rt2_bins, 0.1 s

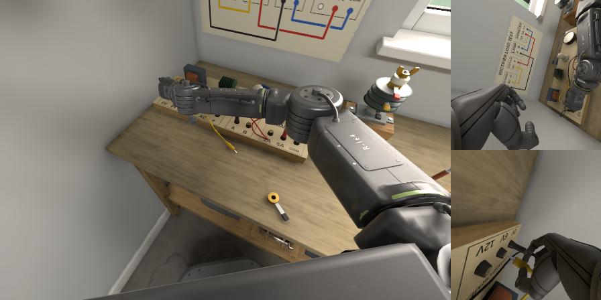R 697 78 82, 88 -24 -42, 25 97 -3, 2, tips 15 28 91, 18 47 92, 5 38 53, -9 36 46, -18 36 42. L 585 159 383, 37 21 -90, -55 84 -4, 13, tips 14 -21 91, 14 -57 92, 5 -37 62, -8 -34 56, -18 -33 50. Base. Camera 127 -9 483, 58 -9 -81, -15 -99 0

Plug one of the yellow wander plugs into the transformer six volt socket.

0 128 128 128 128 128 128 254 128 128 128 128 128 128 128 128 128 128 128 128 128 128 128 128 128 128 128 128 128 212 128 128 128 128 128 128 128 128 128 128 128 128 128 128 128 128 128 128
